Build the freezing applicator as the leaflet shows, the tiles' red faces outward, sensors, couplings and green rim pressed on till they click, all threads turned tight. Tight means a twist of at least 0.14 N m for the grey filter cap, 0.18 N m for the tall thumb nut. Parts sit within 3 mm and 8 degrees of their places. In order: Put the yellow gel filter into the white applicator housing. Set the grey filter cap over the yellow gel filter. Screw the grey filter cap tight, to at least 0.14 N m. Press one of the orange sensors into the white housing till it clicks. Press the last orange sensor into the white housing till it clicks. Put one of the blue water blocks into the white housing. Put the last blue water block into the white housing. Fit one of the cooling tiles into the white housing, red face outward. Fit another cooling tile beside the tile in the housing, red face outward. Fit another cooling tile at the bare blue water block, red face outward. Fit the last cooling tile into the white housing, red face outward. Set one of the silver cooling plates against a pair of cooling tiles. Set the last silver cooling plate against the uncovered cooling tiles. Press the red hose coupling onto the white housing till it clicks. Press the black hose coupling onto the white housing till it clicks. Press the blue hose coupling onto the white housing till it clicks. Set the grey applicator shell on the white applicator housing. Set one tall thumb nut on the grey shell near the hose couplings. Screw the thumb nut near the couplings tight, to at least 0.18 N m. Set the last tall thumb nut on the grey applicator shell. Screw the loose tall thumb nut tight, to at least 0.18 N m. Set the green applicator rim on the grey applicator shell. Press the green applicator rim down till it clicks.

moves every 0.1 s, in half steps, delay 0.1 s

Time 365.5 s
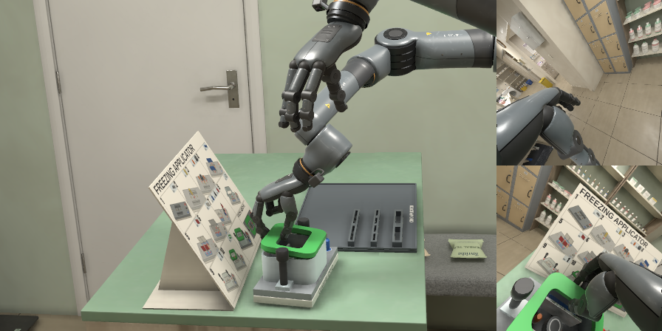C516 R503655640489599501406490532024t517525624i525565625m506566624r487542557e579575698 L520570545500600500571500570096t517513622i529394623m506393625r482393621e612547518

R506500498499500498500
R504504498497500493500
R502510499495500489500
R500512500495500487500
R498512501497500486500
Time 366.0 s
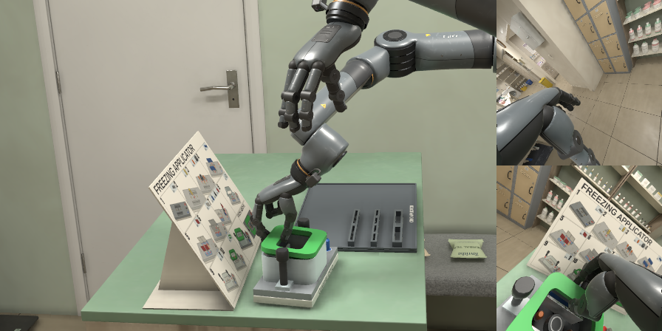C516 R503657640494600500406495533024t517525624i525566625m506566624r487542557e579576698 L520570545500600500571500570096t517513622i529394623m506393625r482393621e612547518

R500508500498500490500
R500502500
hold
Rt504526491r500501499
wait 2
Rt502514497i499493498m500494498
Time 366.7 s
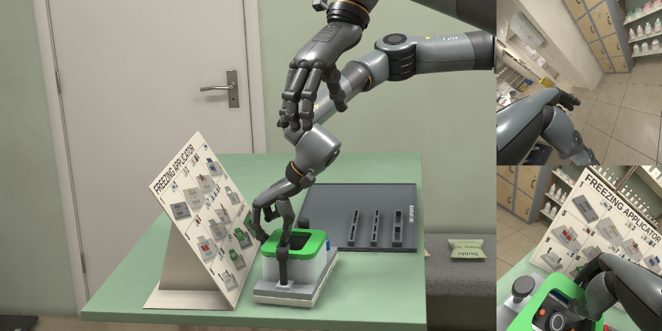C516 R502658640500600498406501533024t517525623i525566625m506566624r486543556e578578697 L520570545500600500571500570096t517513622i529394623m506393625r482393621e612547518

Rt499500500i500499500m500499500r500499501
Rt500499500i500501500m500501500
Rt500499500i500501500m500501500
Rt500499500i500502500m500502500
Rt500498500i500502500m500502500
Rt500492500i501509500m500509500r500499503
Rt500488500i501513500m500513500r500499505
Rt500485500i502516500m500516500r500499505
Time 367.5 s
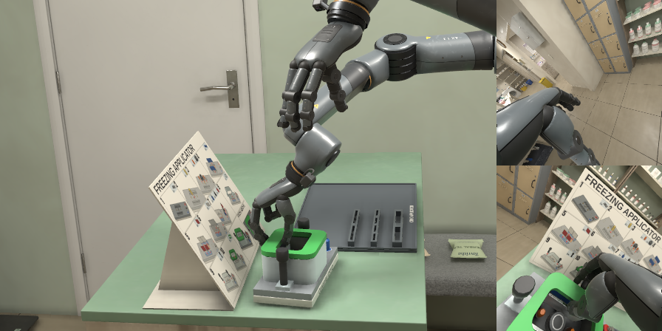C516 R502658640500600498406501533034t517520624i526571625m506571625r487542558e578578697 L520570545500600500571500570096t517513622i529394623m506393625r482393621e612547518

Rt500486500i501515500m500515500r500499506
Rr500499505
hold
hold
hold
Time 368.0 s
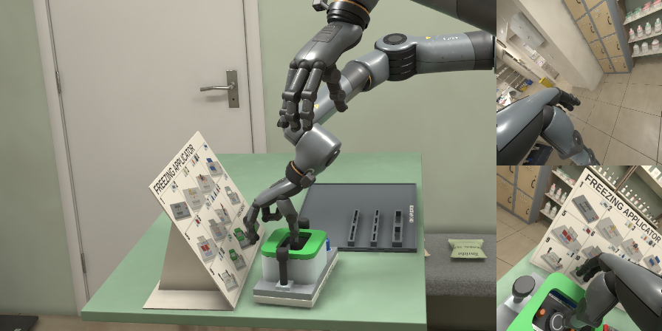C516 R502658640500600498406501533072t516502624i528591625m506591625r487540566e578578697 L520570545500600500571500570096t517513622i529394623m506393625r482393621e612547518

hold
R500498500
R500490500t500501500
R500480500
R508476499
R517480495
R527488491
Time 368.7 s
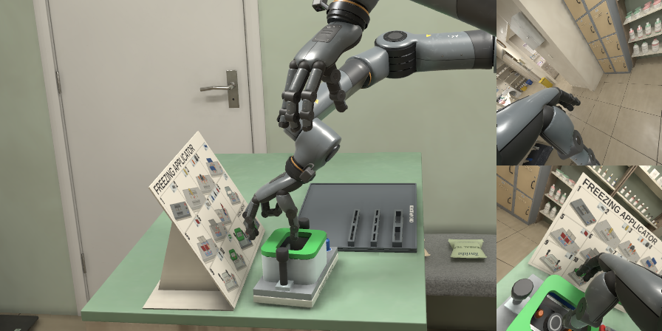C516 R503655640500600498406501533072t517502624i528591625m506591625r487540566e579576698 L520570545500600500571500570096t517513622i529394623m506393625r482393621e612547518

R534496488503500501500
R537500489
R534500488
R527500491502500499500
R513502495
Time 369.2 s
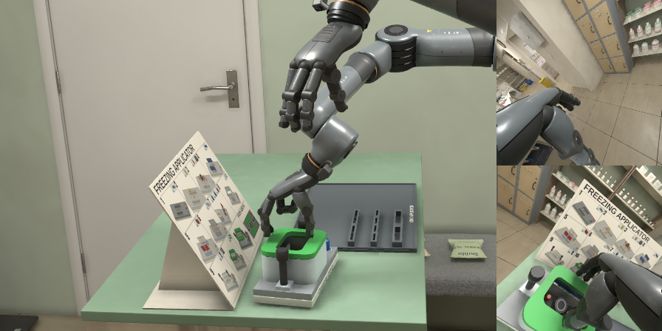C516 R511654637499600499406499533072t517503624i528591625m506591625r487540566e579573700 L520570545500600500571500570096t517513622i529394623m506393625r482393621e612547518

hold
hold
hold
hold
R500510500
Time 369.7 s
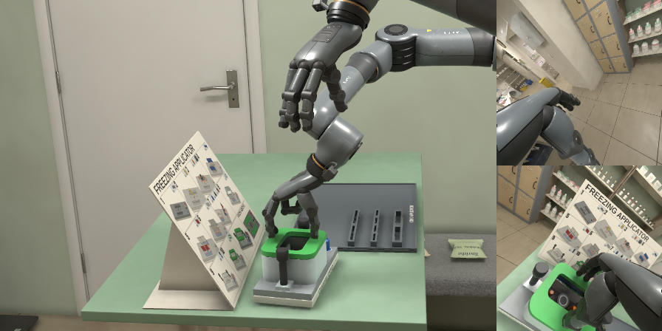C516 R513654636499600500406499533072t517503624i528591625m506591625r487540566e579573700 L520570545500600500571500570096t517513622i529394623m506393625r482393621e612547518

R500520500
R500524500
R500526500i500501500m500499500
R500534500t501506500i500499500m500497500r500500499
R500542500t501512500i500496500m500495500r500500497
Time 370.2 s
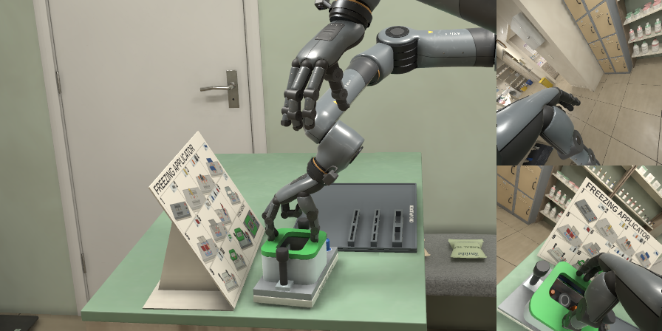C516 R513656636498600500406498533073t516502624i528592625m506591624r487540566e579574699 L521570545499600500571500570096t517513622i529394623m506393625r482393621e612547518

R502540499t501513500i500495500m500494500
Rt501511501m500496501r500500497 L490504497
R502540499t501508501i500497500m500497501r500500497
Rt501506501i500498500m500498501r500500497
R502538499t501505501i500499500m500499501r500501498
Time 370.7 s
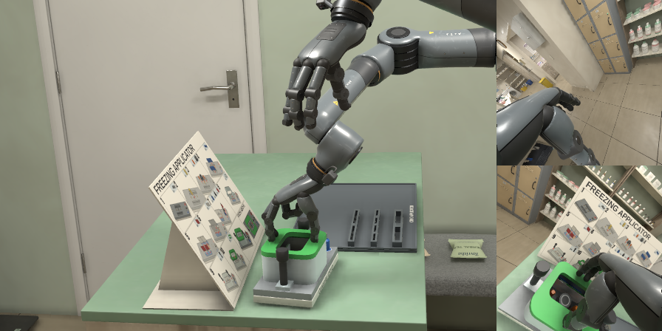C516 R513656636499600499406499533072t515502623i528590625m506590624r487540562e579575699 L522570545499600500571500570096t517513622i529394623m506393625r482393621e612547518

R502524499t501504501
R502508499t501503500r500501501
R502498499502498499500m500499501r500500502
R502488499r500500503
R501486502t501500500 L501498502
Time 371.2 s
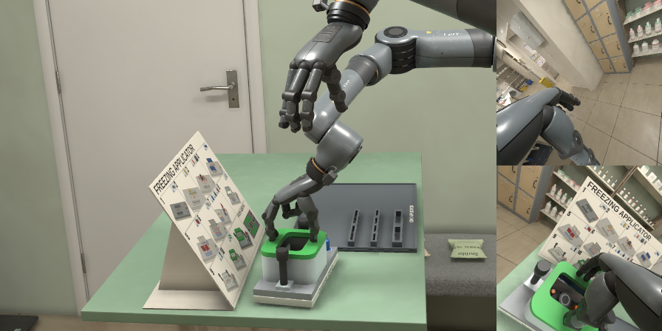C516 R513656636500600501405500533069t516505623i527590625m506591624r487541562e579574699 L520570545500600500571500570096t517513622i529394623m506393625r482393621e612547518

R502488504t501498500i500501500m500501500r500499505
R503496501r500499504
Rt500498500
hold
hold
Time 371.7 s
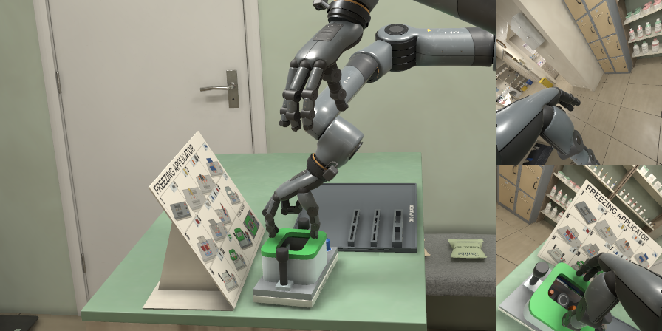C516 R513654636499600500405499532071t517503623i528590625m506591624r487540567e579573700 L521570545500600500571500570096t517513622i529394623m506393625r482393621e612547518

R504478500m500499500
R511454500
R528440499
R547440498
R559448497
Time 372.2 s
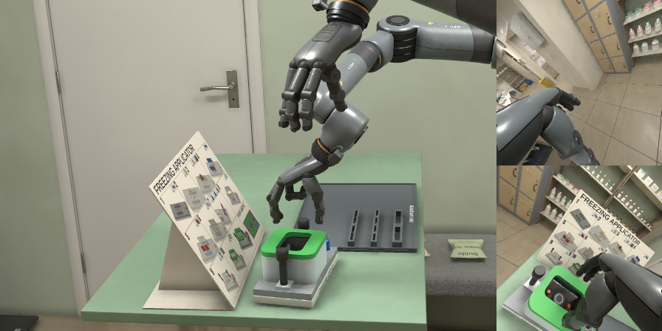C516 R517644636499600500405499532071t517503624i528591625m506590625r487540567e580568702 L520570545500600500571500570096t517513622i529394623m506393625r482393621e612547518

R566458497
R561466497
R553472498
R540478499e507476508
R530484499
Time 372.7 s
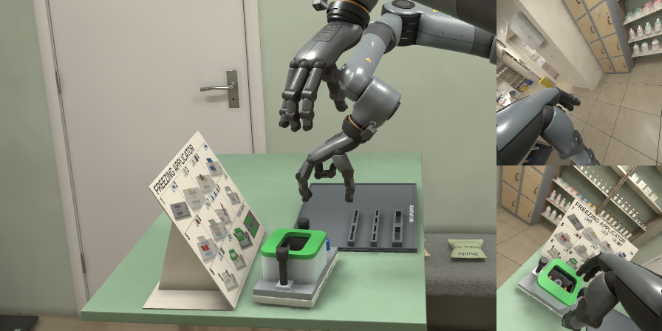C516 R533634635499600500405499532071t517503623i528591625m506590625r487540567e583560708 L520570545500600500571500570096t517513622i529394623m506393625r482393621e612547518

R517492499
hold
R500500500
hold
hold
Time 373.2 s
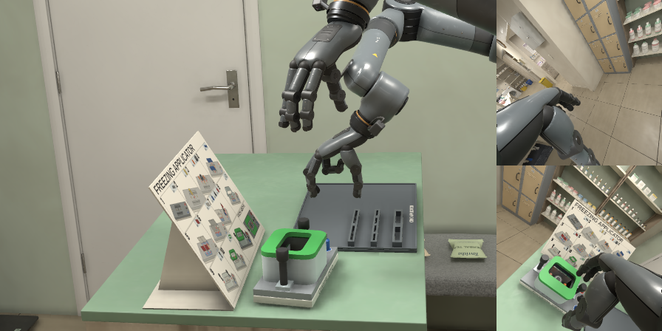C516 R535633635499600500405499533071t517503624i528591625m506590625r487540567e584558709 L520570545500600500571500570096t517513622i529394623m506393625r482393621e612547518

hold
hold
hold
hold
hold
